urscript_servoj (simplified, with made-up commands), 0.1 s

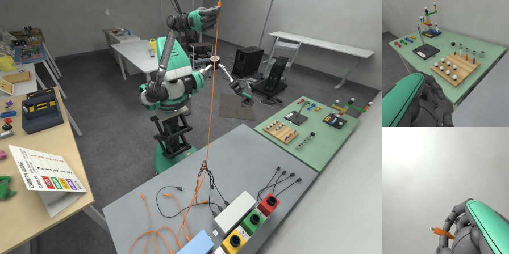R joints 132 8 -33 68 31 -74 128, 495 -29 1676, 57 77 29, 80 -60 0, 0, tips 19 35 107, 20 54 108, 7 45 62, -10 43 56, -22 42 51. L joints 60 117 -55 131 -121 55 -69, 441 470 990, 44 -20 -88, -42 -91 0, 14, tips 17 -27 107, 17 -68 108, 6 -43 74, -10 -40 66, -21 -39 59. Torso joints 213. Base. Camera 1018 -560 1748, -58 45 -68, 60 80 2
right: servoj([2.3031, 0.1475, -0.5790, 1.1845, 0.5359, -1.2861, 2.2270])
right: rq_move(255)
right: set_thumb([0.019, 0.035, 0.107])
right: set_index([0.020, 0.054, 0.108])
right: set_middle([0.007, 0.045, 0.062])
right: set_ring([-0.010, 0.043, 0.056])
right: set_little([-0.022, 0.042, 0.051])
left: servoj([1.0557, 2.0346, -0.9573, 2.2807, -2.1088, 0.9528, -1.2038])
left: rq_move(219)
left: set_thumb([0.017, -0.027, 0.107])
left: set_index([0.017, -0.068, 0.108])
left: set_middle([0.006, -0.043, 0.074])
left: set_ring([-0.010, -0.040, 0.066])
left: set_little([-0.021, -0.039, 0.059])
set_torso([0.213])
set_base([0.000, 0.000, 0.0000])

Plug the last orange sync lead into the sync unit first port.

right: servoj([2.3057, 0.1458, -0.5794, 1.1823, 0.5359, -1.2878, 2.2276])
right: set_thumb([0.021, 0.045, 0.102])
right: set_index([0.021, 0.043, 0.101])
right: set_ring([-0.010, 0.044, 0.056])
left: servoj([1.0561, 2.0362, -0.9584, 2.2815, -2.1088, 0.9514, -1.2035])
set_base([0.000, 0.000, 0.0004])
